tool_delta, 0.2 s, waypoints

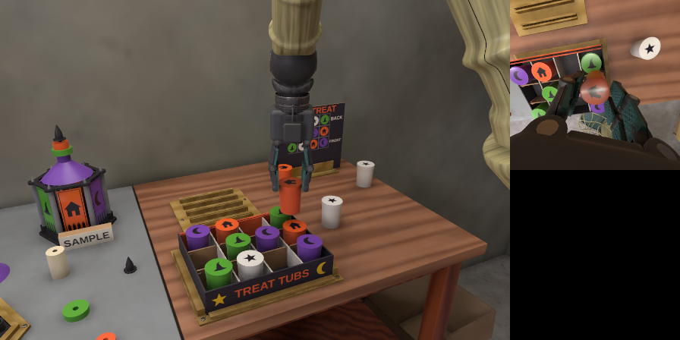R 66 336 720, 0 100 0, 100 0 -5, 46. Base. Camera 1302, -1 40 92, 100 1 0

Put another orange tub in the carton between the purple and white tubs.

R479496500500500519495 B500500500
